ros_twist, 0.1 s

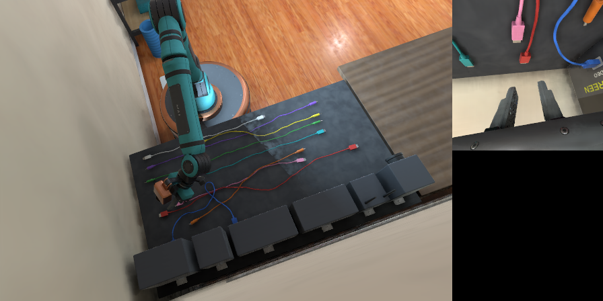R 789 -6 88, 48 -60 -64, 78 63 -1, 32. Camera 1003 342 1133, -38 -11 -92, -3 99 -11

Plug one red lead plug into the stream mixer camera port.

twist: {linear: {x: 0.065, y: -0.061, z: -0.118}, angular: {x: 0.01, y: 0.01, z: -0.67}}
gripper: {position: 0.032}
